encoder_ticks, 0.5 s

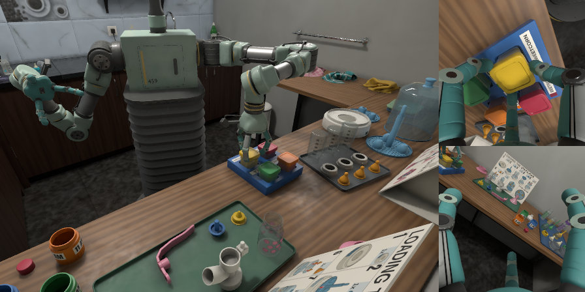R joints -9 26 80 142 -96 108 -147, 261 -349 245, 80 60 -7, 60 -80 6, 142, tips 0 -82 147, 71 41 147, -71 41 147. L joints 96 51 -99 113 -120 102 -126, 454 252 79, 0 0 -100, -92 -40 -1, 58, tips 0 35 146, 33 -19 146, -33 -18 146. Torso joints 316. Base. Camera 1102 -11 528, -83 20 -52, 23 97 1
1942,2340,2961,3661,959,3277,376,142,0,-82,147,71,41,147,-71,41,147,3139,2628,924,3335,678,3209,611,58,0,35,146,33,-19,146,-33,-18,146,316,0,0,2048

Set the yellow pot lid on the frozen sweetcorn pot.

1943,2341,2961,3661,959,3276,376,142,0,-82,147,71,41,147,-71,41,147,3125,2630,923,3335,672,3194,616,43,0,20,142,9,-9,138,-9,-9,138,316,0,0,2048
